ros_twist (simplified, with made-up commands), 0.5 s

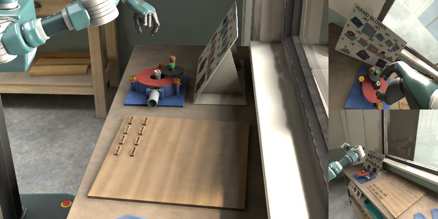R 509 163 218, 1 0 -100, 94 -35 1, 35, tips 15 22 124, 24 71 125, 6 72 125, -10 40 66, -21 39 59. Base. Camera 620 -1741 906, -2 88 -47, 100 1 -3

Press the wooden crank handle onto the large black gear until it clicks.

twist: {linear: {x: -0.016, y: 0.002, z: 0.015}, angular: {x: 0.00, y: 0.00, z: 0.00}}
gripper: {position: 0.034}
thumb: {thumb_x: 0.000, thumb_y: 0.000, thumb_z: 0.000}
index: {index_x: 0.000, index_y: 0.000, index_z: 0.000}
middle: {middle_x: 0.000, middle_y: 0.000, middle_z: 0.000}
ring: {ring_x: 0.000, ring_y: 0.000, ring_z: 0.000}
little: {little_x: 0.000, little_y: 0.000, little_z: 0.000}
cmd_vel: {linear: {x: 0.000, y: 0.000}, angular: {z: 0.000}}
